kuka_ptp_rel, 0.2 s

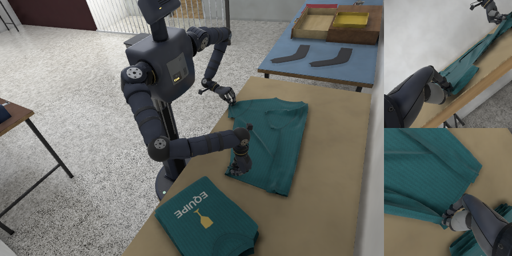R joints 63 32 -81 86 68 -83 47, 490 -139 59, -61 -7 -79, 78 9 -62, 0, tips 16 38 126, 22 52 126, 8 51 126, -12 47 122, -28 49 109. L joints -17 75 -82 117 -92 -81 137, 212 311 22, 62 -6 -78, -78 8 -62, 0, tips 9 -43 123, 21 -49 125, 3 -58 130, -11 -42 119, -28 -49 109. Torso joints 754. Base. Camera 859 -744 942, -53 54 -66, 79 59 -15

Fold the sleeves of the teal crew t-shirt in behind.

R: PTP_REL {A1 0.00, A2 0.03, A3 0.00, A4 0.06, A5 -0.01, A6 0.00, A7 0.03}
L: PTP_REL {A1 -0.34, A2 -0.11, A3 -0.20, A4 -0.18, A5 -0.35, A6 -0.44, A7 0.06}
L: GRIP(0.3)
